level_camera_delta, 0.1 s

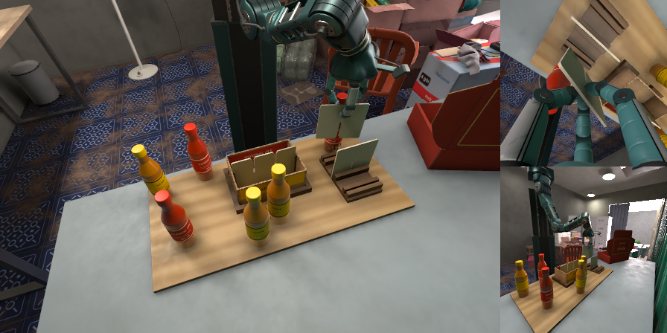R 192 398 516, 0 100 -1, -90 0 -43, 0, tips 0 -7 151, 9 5 152, -6 3 151. Base. Camera 1398, -6 75 66, 100 8 0

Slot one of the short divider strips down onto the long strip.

R483483494499518501525t500521486i470482475m526485478 B500500500
